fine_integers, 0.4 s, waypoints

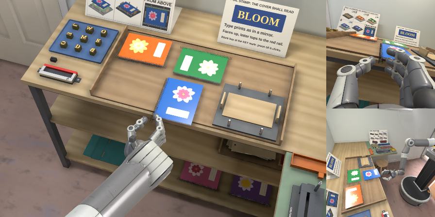R 776 -11 20, 100 4 0, 4 -99 15, 28, tips 0 -27 176, 30 24 178, 0 25 178, -30 24 178. Base. Camera -32 -344 1303, 56 19 -81, 32 -95 -1
77590,-1121,2046,21554,2065,21673,2834,0,-2691,17575,3034,2367,17780,0,2474,17776,-3034,2409,17786,0,0,0

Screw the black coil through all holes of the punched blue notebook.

77609,-1138,2100,16026,9233,16277,2826,0,-2757,17497,3034,2395,17791,0,2450,17775,-3034,2440,17796,-7,0,1
